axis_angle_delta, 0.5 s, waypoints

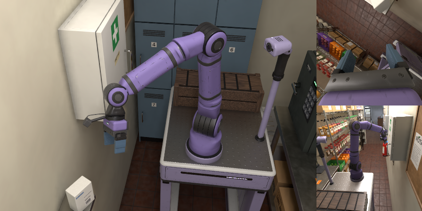R 613 -428 1329, 42 0 -91, -71 -62 -33, 81. Camera 1405 -177 2168, -78 -9 -62, -12 99 1

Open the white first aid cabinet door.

position: 4.5 -8.9 -6.0; rotation: -0.81 0.05 0.59 29.4; gripper: 7.7
